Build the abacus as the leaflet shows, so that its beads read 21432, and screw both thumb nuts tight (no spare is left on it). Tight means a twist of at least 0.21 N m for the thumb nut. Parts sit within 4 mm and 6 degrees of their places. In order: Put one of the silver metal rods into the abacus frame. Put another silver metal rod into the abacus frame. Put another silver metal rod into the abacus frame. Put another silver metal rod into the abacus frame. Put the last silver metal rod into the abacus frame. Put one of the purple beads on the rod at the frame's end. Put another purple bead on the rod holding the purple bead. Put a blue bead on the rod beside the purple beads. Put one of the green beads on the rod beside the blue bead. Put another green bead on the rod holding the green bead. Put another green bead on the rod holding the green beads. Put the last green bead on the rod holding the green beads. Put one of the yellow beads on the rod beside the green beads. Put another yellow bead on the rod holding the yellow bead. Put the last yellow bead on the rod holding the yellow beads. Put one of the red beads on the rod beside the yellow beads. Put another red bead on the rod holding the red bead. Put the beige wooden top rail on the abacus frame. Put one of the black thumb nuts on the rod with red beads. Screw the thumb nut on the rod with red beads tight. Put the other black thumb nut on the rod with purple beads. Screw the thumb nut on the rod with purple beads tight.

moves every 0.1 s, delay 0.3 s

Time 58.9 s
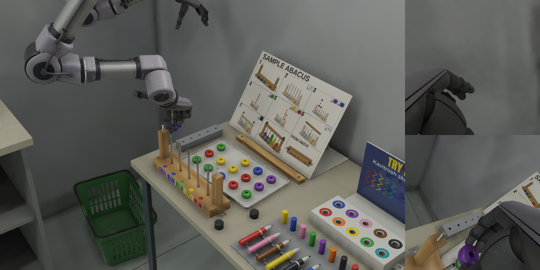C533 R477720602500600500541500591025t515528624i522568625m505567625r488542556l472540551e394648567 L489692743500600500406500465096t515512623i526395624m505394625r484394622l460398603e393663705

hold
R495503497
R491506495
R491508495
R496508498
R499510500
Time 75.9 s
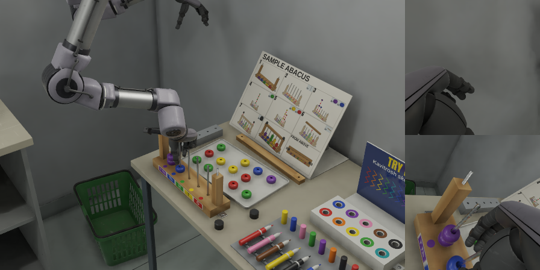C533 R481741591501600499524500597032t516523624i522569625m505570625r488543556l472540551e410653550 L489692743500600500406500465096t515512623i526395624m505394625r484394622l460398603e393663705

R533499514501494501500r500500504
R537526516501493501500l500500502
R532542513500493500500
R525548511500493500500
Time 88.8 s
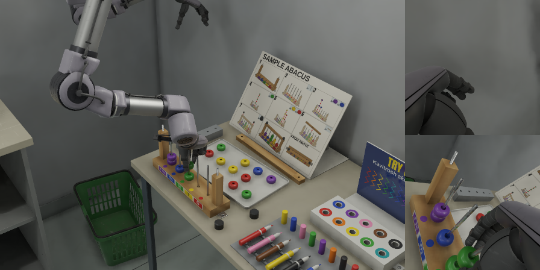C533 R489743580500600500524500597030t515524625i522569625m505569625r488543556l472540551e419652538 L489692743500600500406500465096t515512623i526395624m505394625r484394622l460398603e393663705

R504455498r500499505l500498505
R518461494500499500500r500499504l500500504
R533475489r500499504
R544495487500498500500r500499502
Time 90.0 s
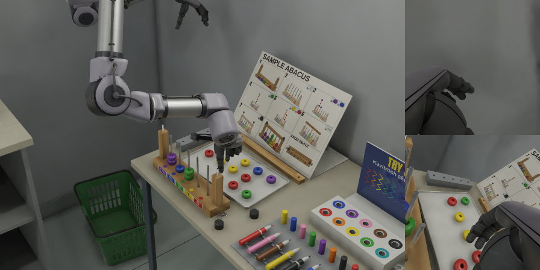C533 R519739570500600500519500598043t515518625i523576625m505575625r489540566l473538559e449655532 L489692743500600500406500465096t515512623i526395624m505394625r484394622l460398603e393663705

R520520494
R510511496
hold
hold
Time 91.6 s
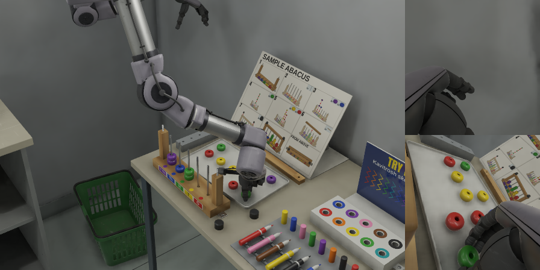C533 R533759566501600500516500599028t515525625i522569625m505567625r489540565l473538559e471660548 L489692743500600500406500465096t515512623i526395624m505394625r484394622l460398603e393663705

R489467503t501509498l500500498
R480461507500501500500t501510498r500500497l500500498
R471461511500502501500m500495498l500501498
R466463513501502501500r500501497l500501498
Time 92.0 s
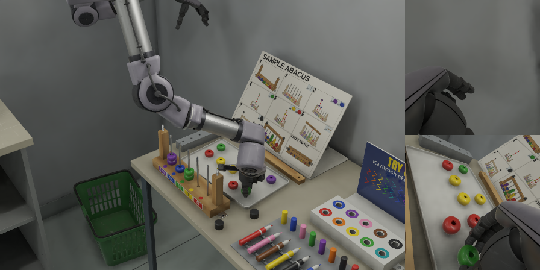C533 R533754566501600500516500599025t515527624i522568625m505566625r489540561l473538556e466659544 L489692743500600500406500465096t515512623i526395624m505394625r484394622l460398603e393663705

R464465514501502500500
R463466513501502500500l500501498
R462468514501503500500r500501499
R461470515500503501500
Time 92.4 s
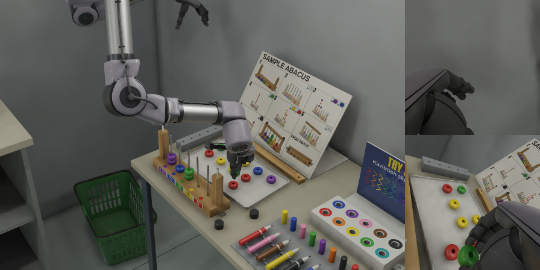C533 R522739570500600499518501598025t515527624i522568625m505566625r488541558l473539553e450655532 L489692743500600500406500465096t515512623i526395624m505394625r484394622l460398603e393663705

R459477516500502501500
R460485516501502500500
R465492513
R473497510
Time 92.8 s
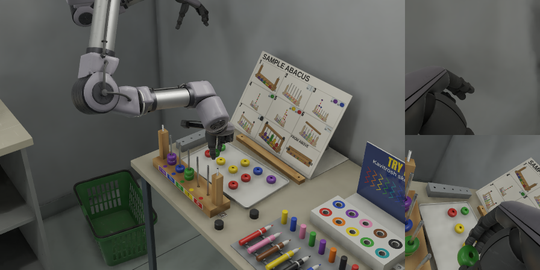C533 R506725576500600499522501598025t515527624i522568625m505566625r488542556l472540551e434647523 L489692743500600500406500465096t515512623i526395624m505394625r484394622l460398603e393663705

R486499505
hold
hold
R501500500500501501500
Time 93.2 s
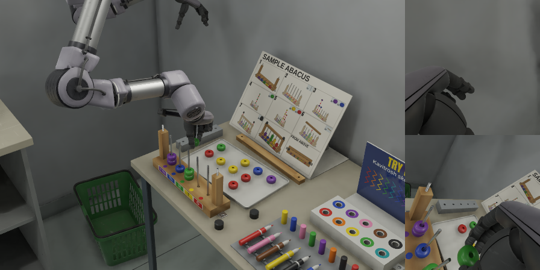C533 R492720581501600500523500597025t515527624i522568625m505566625r488542556l472540551e420644525 L489692743500600500406500465096t515512623i526395624m505394625r484394622l460398603e393663705

hold
R500500500500500500500
hold
hold
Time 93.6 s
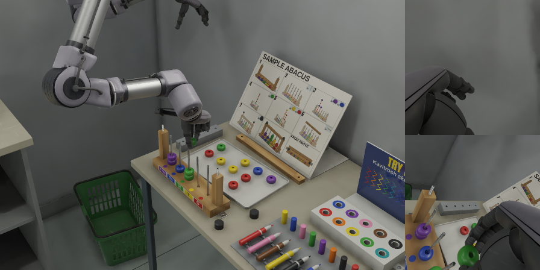C533 R491720581500600500524500597025t515527624i522568625m505566625r488542556l472540551e419644526 L489692743500600500406500465096t515512623i526395624m505394625r484394622l460398603e393663705

R497503498
R493507496
R493509496
R496509498
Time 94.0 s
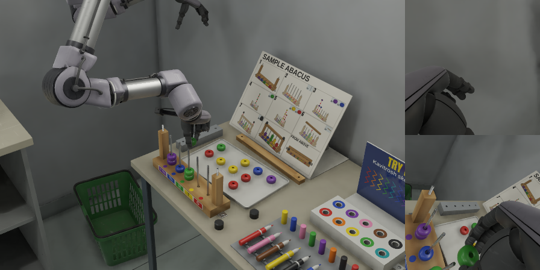C533 R491720581500600500524500597025t515527624i522568625m505566625r488542556l472540551e419644526 L489692743500600500406500465096t515512623i526395624m505394625r484394622l460398603e393663705

R499510499
R500511500
R500515500
R500518501
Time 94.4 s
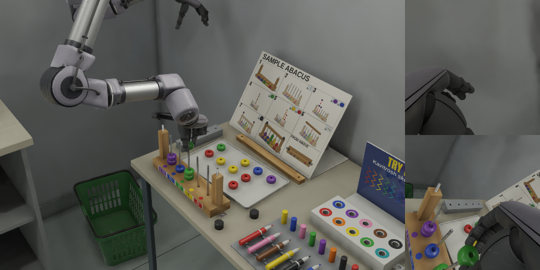C533 R489724580500600500524500597025t515527624i522568625m505566625r488542556l472540551e418644527 L489692743500600500406500465096t515512623i526395624m505394625r484394622l460398603e393663705

R500513501
R500505500
hold
hold
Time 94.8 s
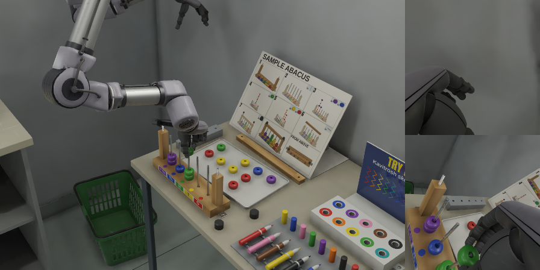C533 R489730580500600500524500597025t515527624i522568625m505566625r488542556l472540551e418647530 L489692743500600500406500465096t515512623i526395624m505394625r484394622l460398603e393663705

R500511501t500508498i500496499m500497499r500501500
R500522500t500503500i500499500m500499500
R500527501t500499500i500501500m500501500r500499500
R500524500r500499500
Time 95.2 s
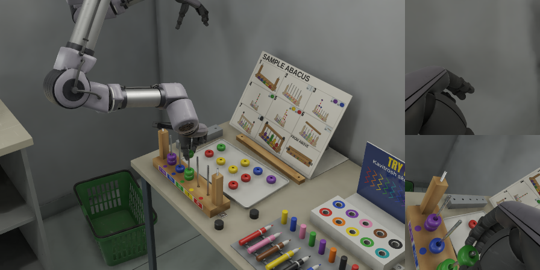C533 R489731580500600500524500597025t515527624i522568625m505566625r488542556l472540551e418648532 L489692743500600500406500465096t515512623i526395624m505394625r484394622l460398603e393663705

R500518500t500499500i500501500m500501500
R500508500i500501500m500501500
R500492499t500497500i500503500m500503500
R500475500t500494500i501506500m500507500r500499503l500499502
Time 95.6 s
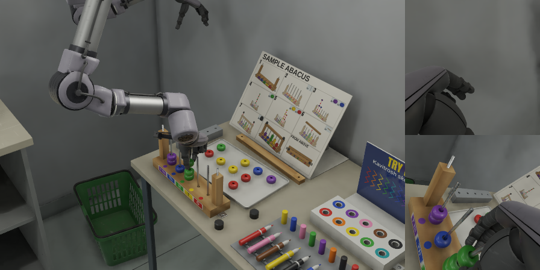C533 R489742580500600500524500597028t515525624i522569625m505567625r488542556l472540551e420652537 L489692743500600500406500465096t515512623i526395624m505394625r484394622l460398603e393663705

R503460501t500494500m500507500r500499505l500499504
R508457506r500499505l500499504
R522474515500497500500r500499506l500499505
R534498525500494500500l500499504
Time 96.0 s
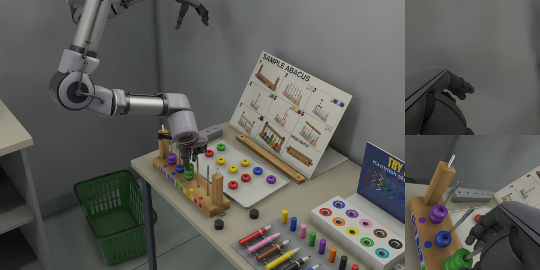C533 R489738580500600500524500597034t515522624i523572625m505571625r488541557l472540552e419650535 L489692743500600500406500465096t515512623i526395624m505394625r484394622l460398603e393663705

R538516534500493500500r500500503l500499503
R533523539500493500500
R523526542500494500500r500500501l500500501
R518527546500494500500
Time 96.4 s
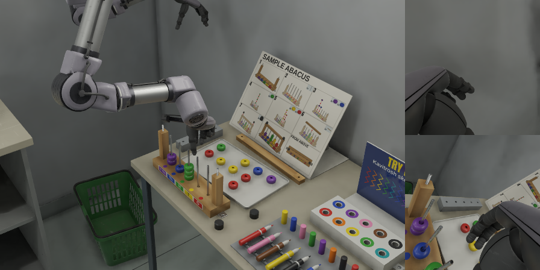C533 R497728586500600500520500598042t515518624i523575625m505575625r489540564l473538558e423653536 L489692742500600500406500465096t515512623i526395624m505394625r484394622l460398603e393663705

R514527548500493500500
R514526548500493500500
R513526547500494500500
R512524544499494500500
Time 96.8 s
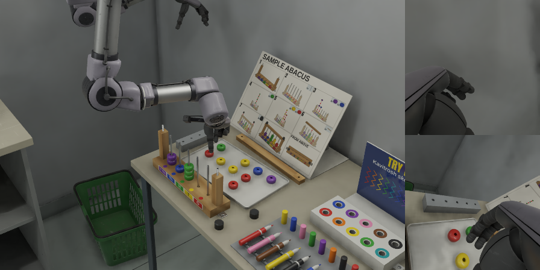C533 R508738603500600500511500599042t514518624i523575625m505575625r489540566l473538559e434665561 L489692743500600500406500465096t515512623i526395624m505394625r484394622l460398603e394663705

R510520536499495499500
R507514526500497499500
R503507513
R501502505
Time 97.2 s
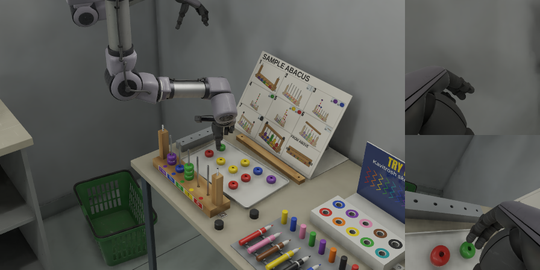C533 R513749622499600500501500600042t514518624i523575625m505575625r489540566l473538559e446668581 L489692743500600500406500465096t515512623i526395624m505394625r484394622l460398603e394663705

R500500500500500500500
hold
R500501499t501502500i500498500m500498500
R500509499t501505500i500495500m500495500
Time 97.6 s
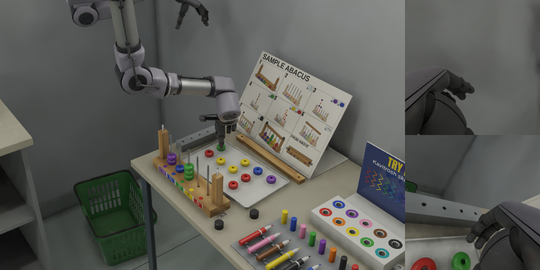C533 R515753630500600500498500600042t514518624i523575625m505575625r489540566l473538559e450667588 L489692743500600500406500465096t515512623i526395624m505394625r484394622l460398603e394663705

R501515499t500505500m500495500
R501515500t500505500i500495500m500495500
R501510500t500504500i500495500m500495500
R499506500t500504500i500495500m500496500
Ri500499500m500499500
